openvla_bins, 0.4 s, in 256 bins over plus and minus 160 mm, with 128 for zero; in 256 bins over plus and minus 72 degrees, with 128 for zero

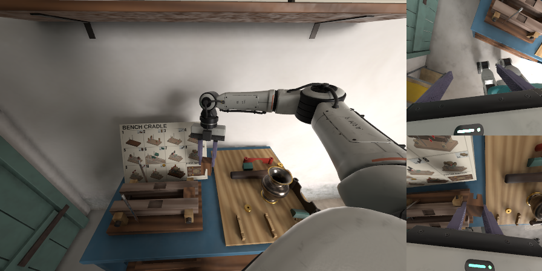R 15 114 581, -3 91 40, 98 10 -15, 43. L -318 219 129, 0 82 58, 84 -31 45, 128. Base. Head -33 35. Camera 601, 0 -82 -58

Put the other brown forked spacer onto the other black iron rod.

94 132 104 128 88 100 67 128 128 128 128 128 128 255 128 128 128 128 128
